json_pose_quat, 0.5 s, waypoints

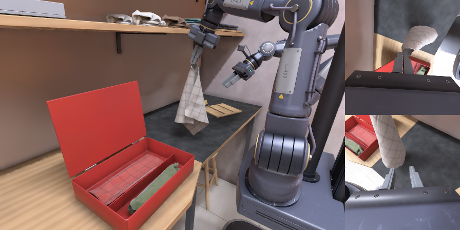R 343 -146 268, 57 48 -67, 64 -77 0, 33. L 437 10 380, 38 0 -93, -92 -9 -37, 2. Base. Camera 56 736 471, 51 -77 -38, -83 -56 2
{"right": {"position": [0.343, -0.146, 0.268], "rotation": [0.140, -0.859, -0.309, -0.384], "gripper": 0.033}, "left": {"position": [0.437, 0.010, 0.380], "rotation": [0.128, -0.726, 0.660, -0.142], "gripper": 0.002}, "base": [0.000, 0.000, 0.000]}

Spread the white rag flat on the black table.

{"right": {"rotation": [0.140, -0.859, -0.308, -0.384]}, "left": {"position": [0.439, 0.008, 0.379], "rotation": [0.101, -0.838, 0.510, -0.168], "gripper": 0.000}}
